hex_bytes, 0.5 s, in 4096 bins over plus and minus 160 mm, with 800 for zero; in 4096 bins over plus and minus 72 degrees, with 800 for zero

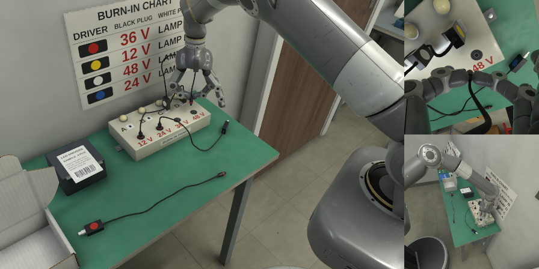R 20 643 885, 1 99 -11, 99 0 11, 4, tips 0 -17 159, 30 95 176, 0 11 161, -30 94 176. Base. Camera 754, 6 67 74, 100 -8 0

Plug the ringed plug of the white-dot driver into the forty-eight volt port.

8288008707FF825800FFF800800800800800800800800800800800800800800800
